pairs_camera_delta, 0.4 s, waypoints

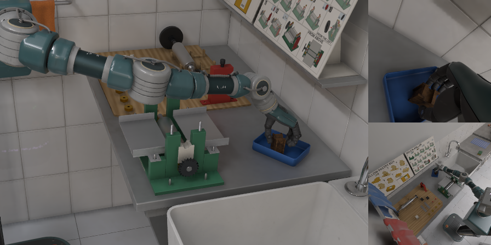R 289 51 1593, -5 85 53, 99 -2 14, 39, tips 15 20 124, 21 74 125, 4 74 125, -12 74 121, -28 77 109. Base. Camera 1739, 6 -86 -51

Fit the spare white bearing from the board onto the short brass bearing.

position x=-4 y=-35 z=-9 rotation rx=+0.2 ry=-2.6 rz=-1.4 grip=+1 thumb thumb_x=+0 thumb_y=-1 thumb_z=+0 index index_x=+0 index_y=+0 index_z=+0 middle middle_x=+0 middle_y=+0 middle_z=+0 ring ring_x=+0 ring_y=+0 ring_z=+0 little little_x=+0 little_y=+0 little_z=+0 | base forward=+0 left=+0 turn_left=+0.0
